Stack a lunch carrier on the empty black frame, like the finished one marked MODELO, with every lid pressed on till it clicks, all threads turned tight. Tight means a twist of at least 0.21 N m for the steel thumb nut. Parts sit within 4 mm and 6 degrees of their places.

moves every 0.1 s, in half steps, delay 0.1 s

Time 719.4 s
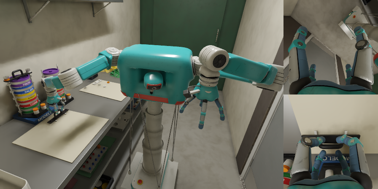C528 R354660481500600501410500457040t500473623i526500623m500527623r473500623e409583438 L556591372501600501405500531126t500573623i573500623m500427623r427500623e621561391

Rt500504500i496500500m500496500r503500500
Rt500511500i488500500m500488500r511500500
Rt500511500m500488500r511500500
Rt500512500i488500500m500487500r512500500
Rt500503499i494500498m500494498r506500498
Rt500513493i480500488m500480488r519500489
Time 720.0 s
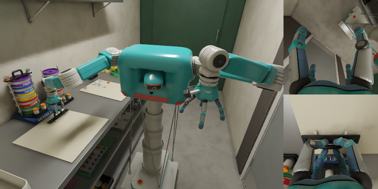C528 R354660481500600501410500457018t500485624i516500624m500516624r483500624e409583438 L556591372501600501405500531126t500573623i573500623m500427623r427500623e621561391

Rt500523483i467500473m500467472r532500474
Rt500528477i462500464m500462464r537500466
Rt500527479i463500467m500463467r535500469
Rt500526480i464500468m500464468r534500471
Rt500525481
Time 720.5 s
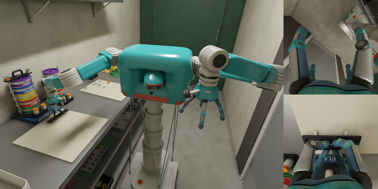C528 R354660481500600501410500457012t500488621i513500621m500513621r487500620e409583438 L556591372501600501405500531126t500573623i573500623m500427623r427500623e621561391

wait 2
R501480502
R501458502
R499432504e497454497
R496412509
R491400519
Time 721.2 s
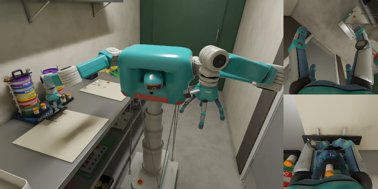C528 R353647481500600501410500457012t500488621i513500621m500513621r487500620e409575437 L556592372501600501405500531126t500573623i573500623m500427623r427500623e621561391

R487396529
R483398536
R480398539
R480398539
R482400538
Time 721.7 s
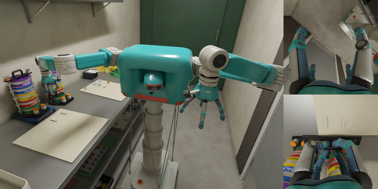C528 R349620490500600501410500457012t500488621i513500621m500513621r487500620e403561442 L556591372501600501405500531126t500573623i573500623m500427623r427500623e621561391

R482400538500502500500e476446534
R480400541e477446538
R476404548e473450545
R472414556
R465430568500502500500
